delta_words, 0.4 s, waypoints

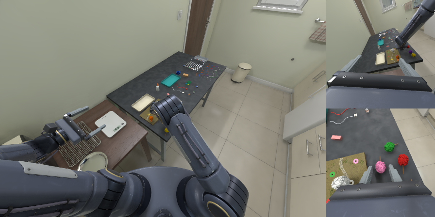R 59 708 544, 48 76 44, 67 0 -74, 47. L -325 423 294, 53 24 82, 70 43 -57, 110. Camera 741, 0 77 64, 100 0 0

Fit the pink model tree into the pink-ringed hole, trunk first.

R right 8 down 13 away 7 tipaway 0 L right 0 tipaway 0
